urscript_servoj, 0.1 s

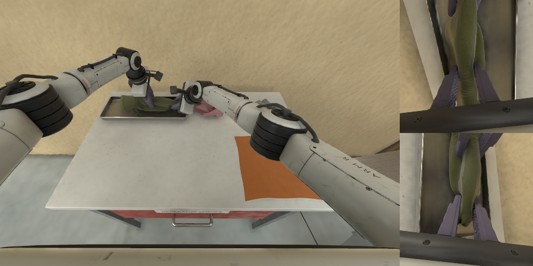R joints 69 -14 -81 18 90 -31 -70, 712 123 831, 50 52 -69, 85 -17 49, 22. L joints 79 14 -88 31 79 -64 -71, 719 231 843, 31 0 -95, -95 0 -31, 30. Torso joints 369. Base. Head 0 52. Camera 145 0 1331, 62 0 -79, 0 -100 0
servoj([1.2124, -0.2362, -1.4111, 0.3094, 1.5721, -0.5471, -1.2150]) # right
rq_move(211) # right
servoj([1.3854, 0.2529, -1.5378, 0.5478, 1.3863, -1.1115, -1.2424]) # left
rq_move(196) # left
set_torso([0.369])
set_base([0.000, 0.000, 0.0000])
set_head([0.0016, 0.9066])

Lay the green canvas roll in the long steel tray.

servoj([1.2112, -0.1924, -1.4372, 0.3952, 1.5427, -0.5377, -1.1418]) # right
rq_move(175) # right
servoj([1.3865, 0.2585, -1.5389, 0.5620, 1.3838, -1.1138, -1.2331]) # left
rq_move(166) # left
set_base([0.000, 0.000, 0.0002])
set_head([0.0016, 0.9085])
